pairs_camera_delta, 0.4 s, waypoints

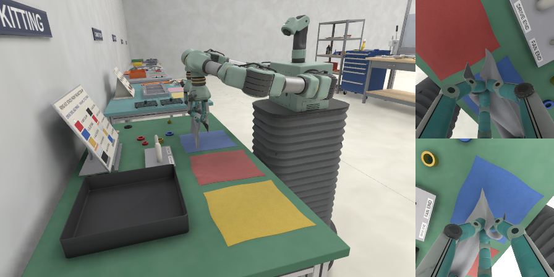R -65 -145 1243, 5 93 36, 98 -11 16, 1, tips 0 -7 147, 6 6 148, -9 5 145. L -29 -81 1083, 5 93 36, -98 12 -16, 4, tips 0 11 144, 6 -3 143, -10 -6 142. Base. Camera 481, -5 -93 -37

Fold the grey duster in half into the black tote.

R: position x=+1 y=+0 z=-1 grip=+10 thumb thumb_x=+0 thumb_y=+18 thumb_z=-11 index index_x=-22 index_y=-15 index_z=-17 middle middle_x=+17 middle_y=-10 middle_z=-12 | L: position x=+1 y=+1 z=-2 grip=-4 thumb thumb_x=+0 thumb_y=-11 thumb_z=-6 index index_x=-15 index_y=+8 index_z=-10 middle middle_x=+11 middle_y=+6 middle_z=-7 | base forward=+23 left=+124 turn_left=+0.0
